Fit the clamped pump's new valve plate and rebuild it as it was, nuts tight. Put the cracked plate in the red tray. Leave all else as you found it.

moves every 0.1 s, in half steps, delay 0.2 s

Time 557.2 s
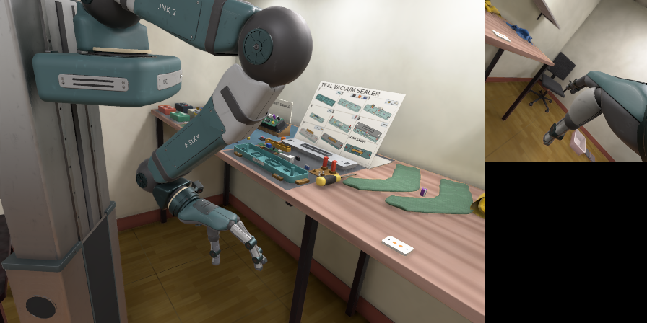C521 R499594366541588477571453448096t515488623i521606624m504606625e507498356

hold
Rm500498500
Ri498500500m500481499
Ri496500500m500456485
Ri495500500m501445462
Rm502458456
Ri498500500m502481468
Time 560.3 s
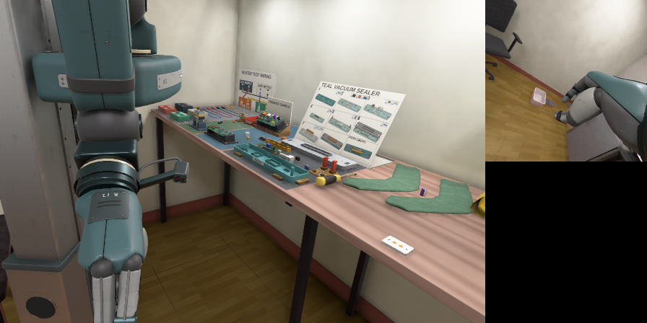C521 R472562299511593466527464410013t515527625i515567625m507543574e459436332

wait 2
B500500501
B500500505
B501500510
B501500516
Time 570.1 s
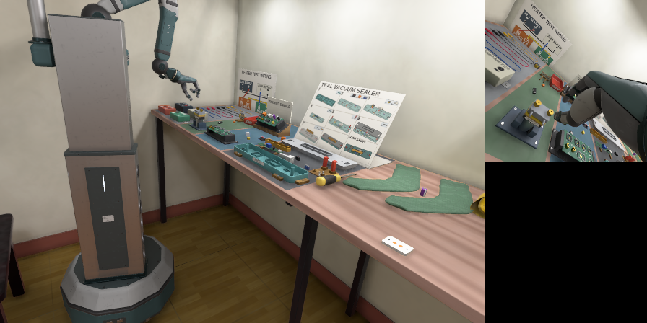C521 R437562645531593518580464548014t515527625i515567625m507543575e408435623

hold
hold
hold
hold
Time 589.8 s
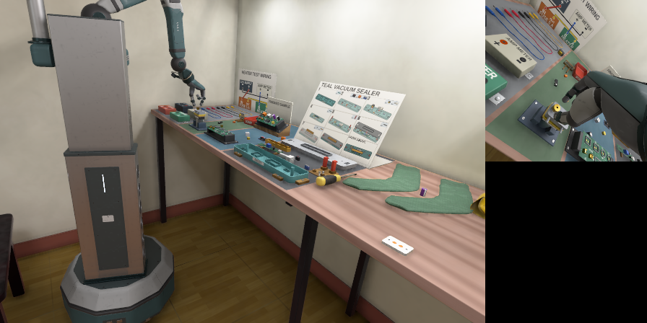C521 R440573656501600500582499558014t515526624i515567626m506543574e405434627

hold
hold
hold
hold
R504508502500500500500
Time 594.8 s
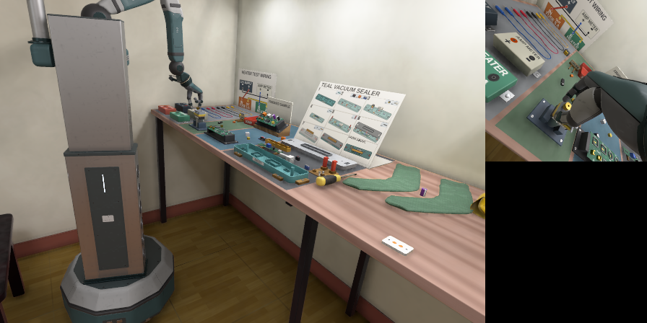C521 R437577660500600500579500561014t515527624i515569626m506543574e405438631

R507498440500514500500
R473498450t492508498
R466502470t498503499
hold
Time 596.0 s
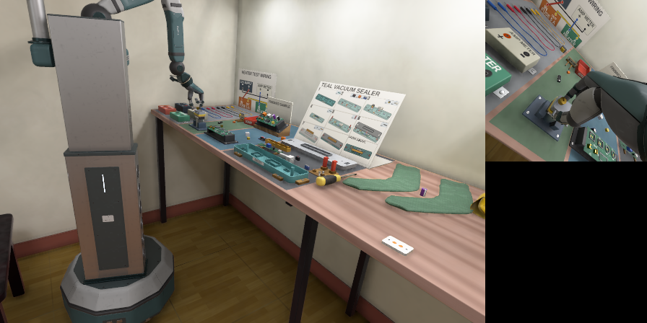C521 R437577656500600500581500559015t515527624i514572626m506543574e406437629

R549500453502516500500i500499500
R508498438502514500500
R469498454500504498500t492508499
R444502503500490500500t498503500
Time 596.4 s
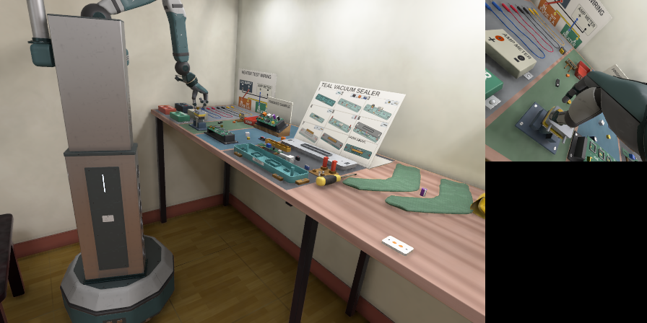C521 R444577658499600500583501556021t521520625i515567625m506543574e408438628

R449500547500484500500t500501500
R495500560500488500500i500500499
R535500546i501494499
R556500499500508500500
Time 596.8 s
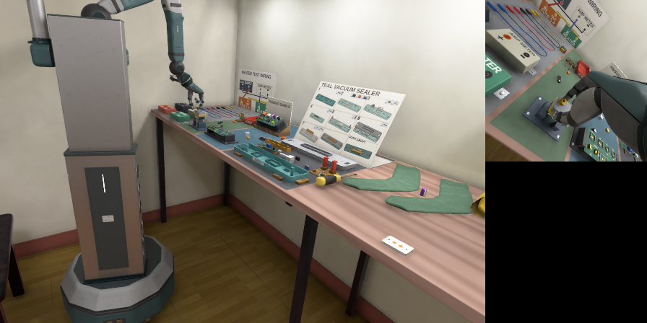C521 R437577656500600500581500559016t514527624i514572626m506543574e406437629

R549500453500516500500
R508498438500512500500i499500500
R469498454t491508499
R444502501500492500500
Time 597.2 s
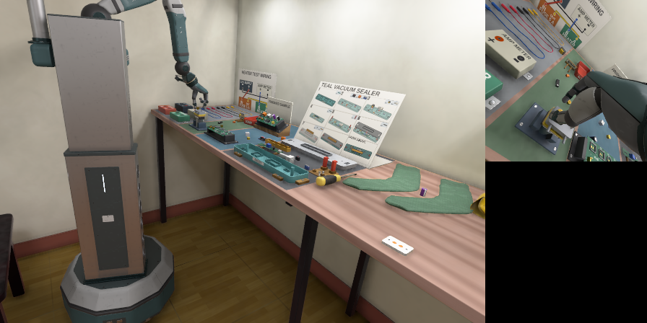C521 R444577658499600500583501556020t523520625i515567625m506543574e408439628

R449500547500484500500t500501500
R492500562500488500500i501500500
R535500546i501494499
R556500497500508500500
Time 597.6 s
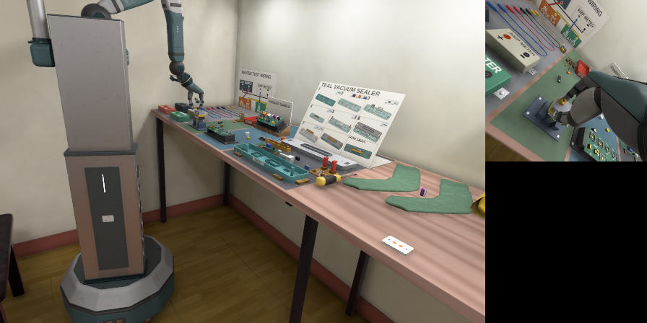C521 R437577656500600500581500559016t514527624i514572626m506543574e406437629

R549500453500516500500i500499500
R508498438
R471498454t491507499
R444502501500492500500t498503499
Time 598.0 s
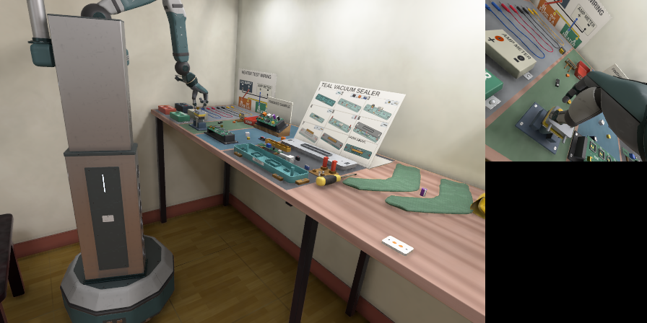C521 R444577658499600500583501556020t522520625i515567625m506543574e408438628

R449500547500484500500t500501500
R492498562500488500500
R535500546i501494499
R556500499500508500500
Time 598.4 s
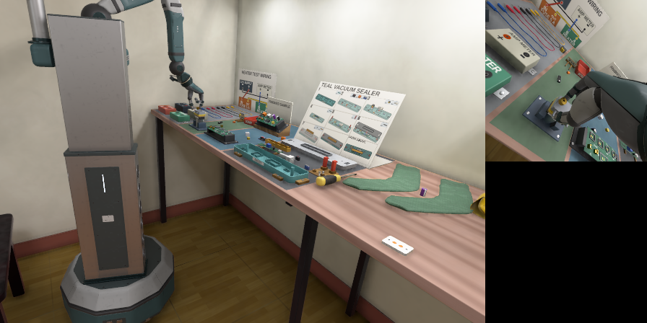C521 R437577656500600500581500559016t514527624i514572626m506543574e406437629

R549500453500516500500
R508498438
R471498454t491508498
R446502501500492500500t498503499
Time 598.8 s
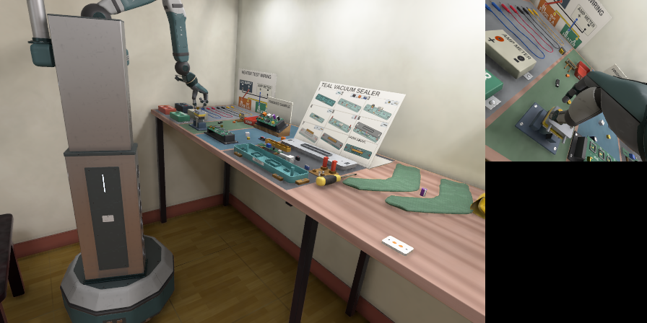C521 R444577658499600500583501556020t522520626i515567625m506543574e407438628

R449500547500484500500
R492500562t501499500
R533500546
R556500497500508500500
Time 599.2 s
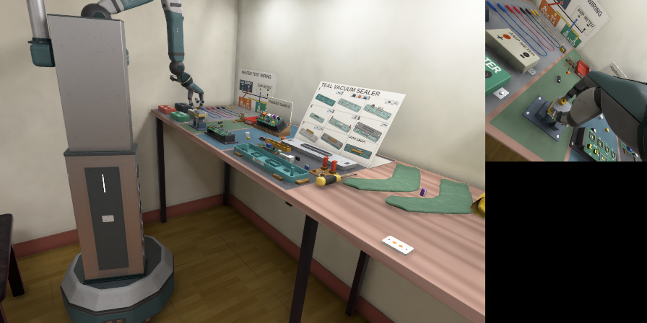C521 R437577656500600500581500559015t514527624i514572626m506543574e406437629

R549500453500514500500
R507498440500512498500
R468498456t495508499
R444500501500492500500t499503500
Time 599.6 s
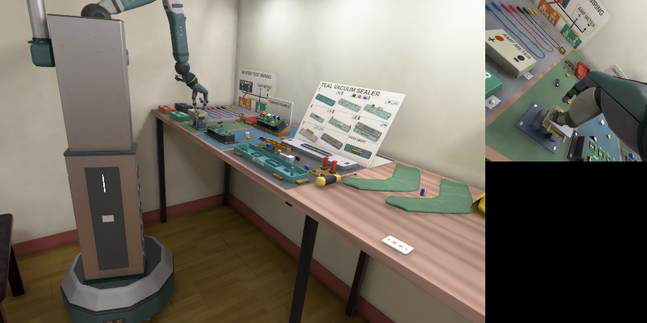C521 R444577657499600500583501556020t519520625i515567625m506543574e408438628

R449500543500484500500
R490502535500492500500i500499500
R526504507500502502500i501494499
R532502496
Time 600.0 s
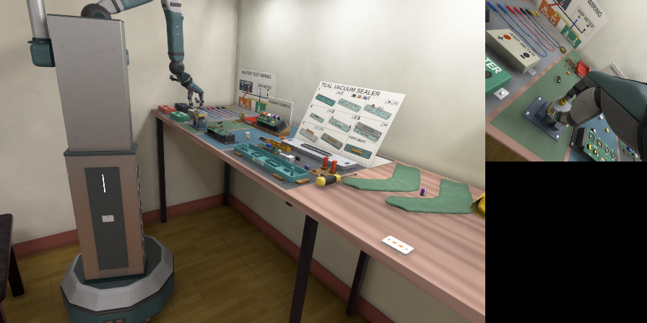C521 R437577656500600500581499559016t515527624i515572626m506543574e406437629

R514500497500502500500
hold
Ri499500500
Rt500505500i500496500
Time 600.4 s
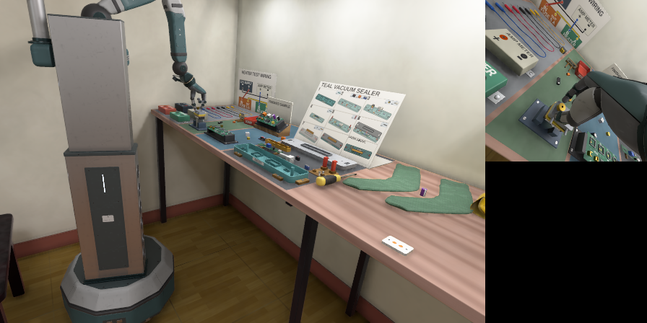C521 R441577657500600500581500558013t515527624i516567625m506543574e407438629

R502500498
Rt500505500i500496500
Rt500505500i500496500
Rt500499500i500496500
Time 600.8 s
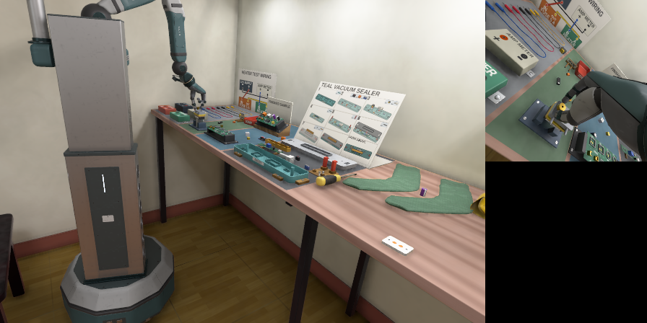C521 R441577657500600500582500558009t515530624i515564625m506543574e407438629

Rt500499500i500495500
Ri500495500
Rt500505499i500498499
Rt501510498i501496498m500500498
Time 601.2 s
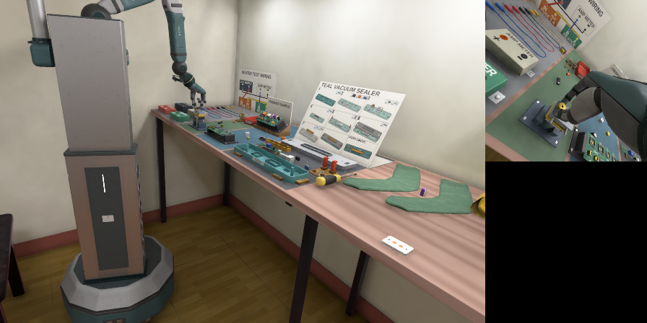C521 R441577657500600500582500558006t515531625i516560626m506543574e407438629

Rt501511497i501495497m500500497
Ri501493498
R500498500m500500497
R500496500m500500497
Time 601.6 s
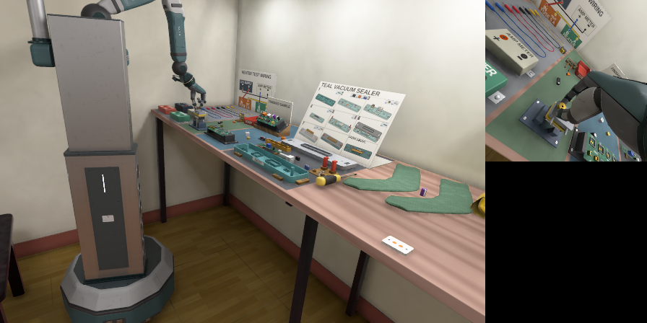C521 R441577657500600500582500558004t515533624i516559625m506544573e407438629

Rm500500497
hold
Rm500500497
R500498502
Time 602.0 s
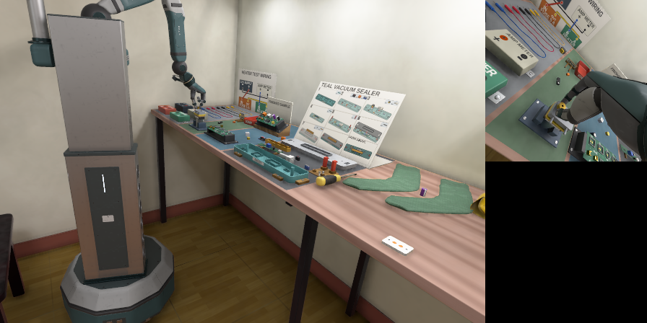C521 R441577657500600500582500558003t515533624i516559625m506544569e406438628

hold
R500496500t500507498m500500497
R500482500
R504468500
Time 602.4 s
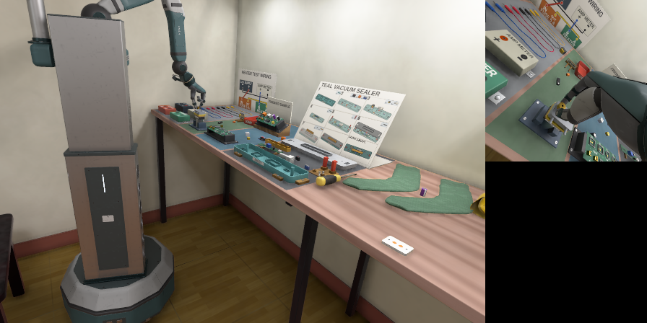C521 R441577657500600500582500558003t515533624i516559625m506544567e406437628

R514468507502500496500m500501498
R529476514507502490500
R555488527513502483500
R576496536517502475500
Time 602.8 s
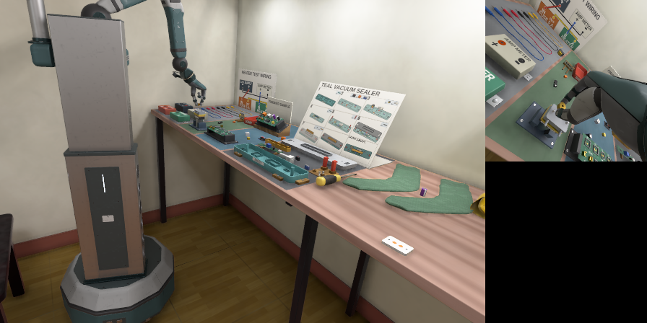C521 R442572658501600500582499558004t515533624i516559625m506544564e404433627

R588502539518504473500
R588508539518504473500
R572528530
R549552521500502498500
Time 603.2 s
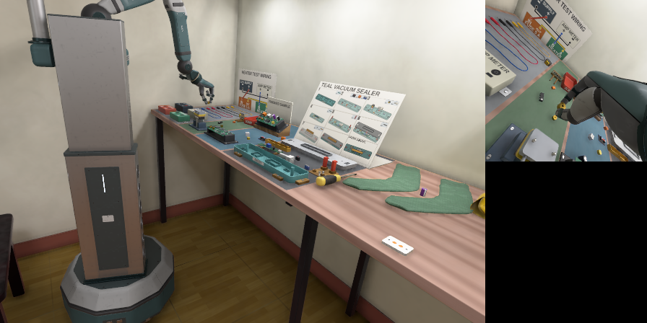C521 R456570665516598511581481555004t515533624i516559625m506545563e408439628

R527578512491502516500
R514596505485500525500
R506594502483500525500
R502578500485500521500
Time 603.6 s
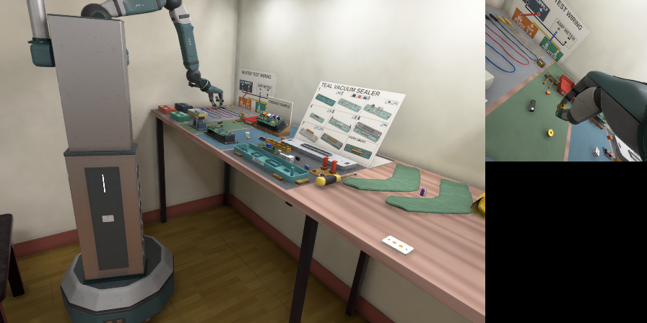C521 R468580670518598512582478554004t515533624i516559625m506545563e413452630

R500554500491500516500
R500538500493500510500
R500528500
R500524500498500502500
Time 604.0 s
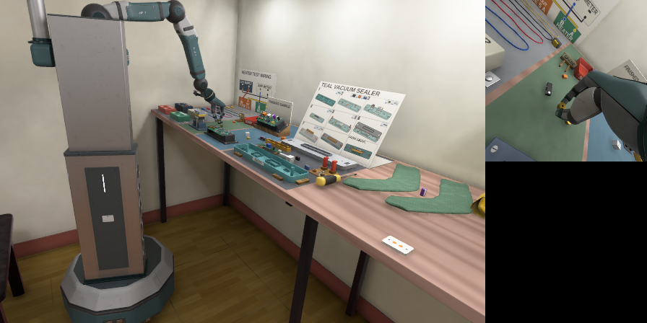C521 R468597670503600502584497555004t515533624i516559625m506545563e416464632

R500514500
R500506500
hold
hold
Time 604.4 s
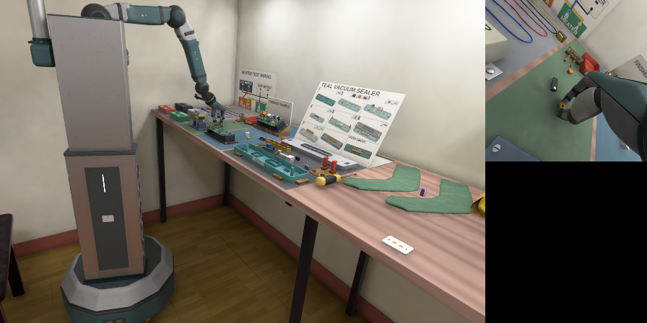C521 R468602670500600500583500555004t515533624i516559625m506545563e417469632

Rt501505499i501494498
Rt500502500i500498500
R500498500t500499500i500501500
R500496500t500497500i500504500
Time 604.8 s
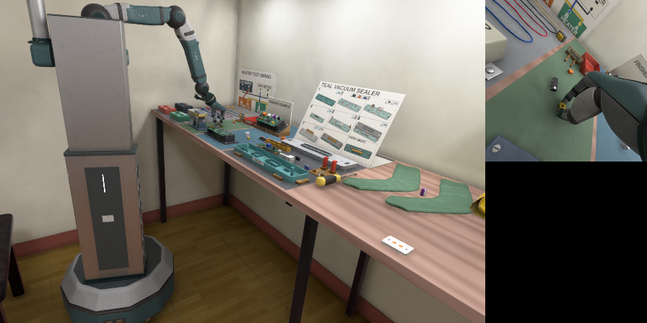C521 R468602670500600500583500555004t515533624i516559625m506545563e417469632

R500484500t500495500i500505500
R500468500502500496500t500483500i499518500m500498503
R498452498507500490500t500485500m500499504
R496442498509500486500m500499508
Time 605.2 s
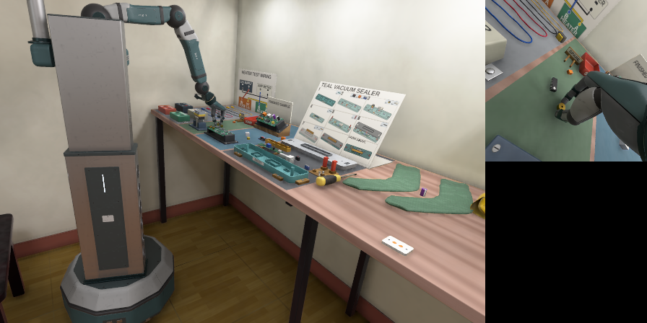C521 R468601670500600500583500555009t515530624i516563625m506545563e416468632

R496426498513500479500i500504500m500499507
R496414498517500475500m500500506
R490412493517500475500m500500504
R483422489513500481500m500501502
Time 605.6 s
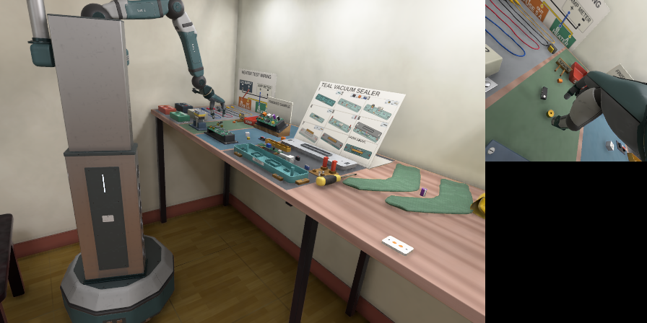C521 R468589670510599506583488555030t515516624i515579626m506543570e415458631

R463446476502500494500
R444470461493500510500
R429490448485500521500
R421502443480500527500
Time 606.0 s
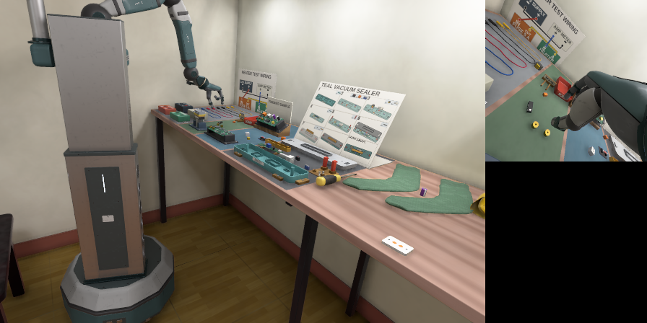C521 R465573668523596515580473553031t515515624i515579626m506544574e411445628

R425510448482500527500
R440518458485500523500
R465528476491500514500
R485538489496500506500
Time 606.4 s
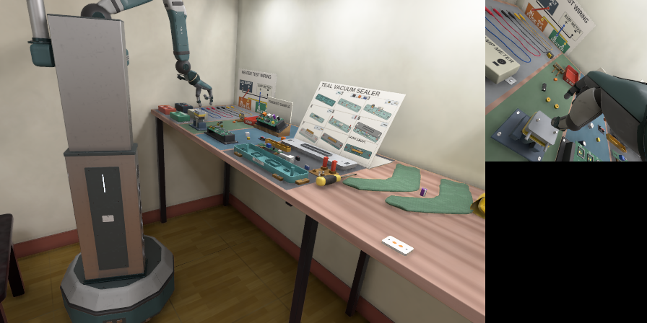C521 R449572656507600504583492555031t515515624i515579626m506544574e408436625

R496538498
R500530500
R500516500
hold
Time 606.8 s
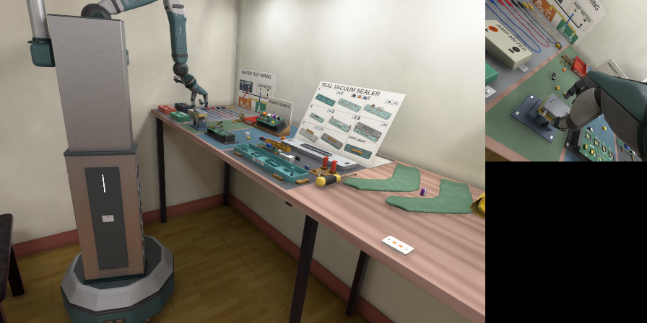C521 R444579652501600499583500555031t515515624i515579626m506544574e409440626

R500500500
hold
Rt500505500i500494500
hold
Rt500505500i500494500
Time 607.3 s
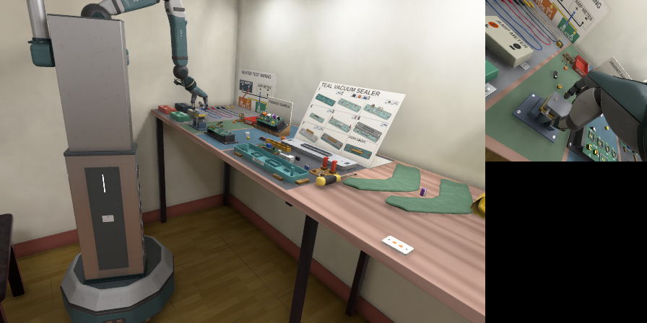C521 R444581652501600499583500555031t515515624i515579626m506544574e410442627

Rt500504500i500493500
Rt500504500i500493500
Rt500504500i500493500
Ri501495499
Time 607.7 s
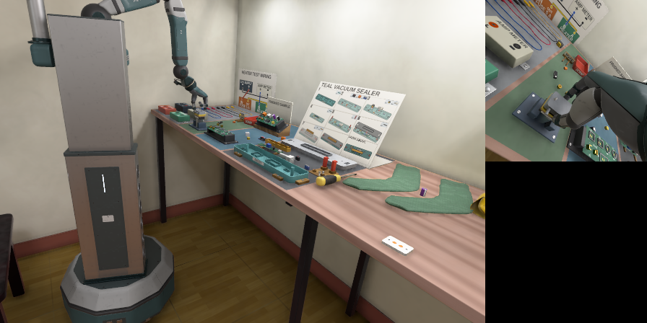C521 R444581652501600499583500555022t515520625i515570626m506544574e410442627

Rt501507499i501492498m500500498
Rt501512498i502489497m500500497
Rm500500497
Rt501514497i501488497m500500497
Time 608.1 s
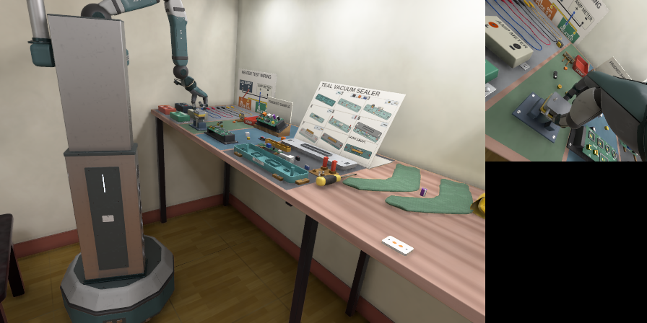C521 R444581652501600499583500555021t515520625i515569626m506544573e410442627

R500498500t501513497m500500497
R500494500m500500497
R500480500
R500466500t501512498m500500497
R500458500
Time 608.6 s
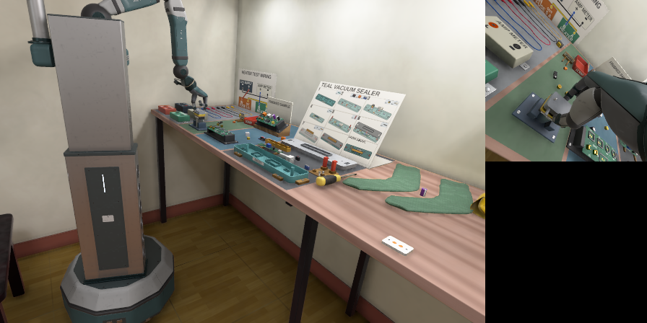C521 R444581652501600499583500555020t515521624i515569626m507544569e410441627

R500458504
R501468520502496496500m500500497
R504482538507492488500
R504494562513490481500
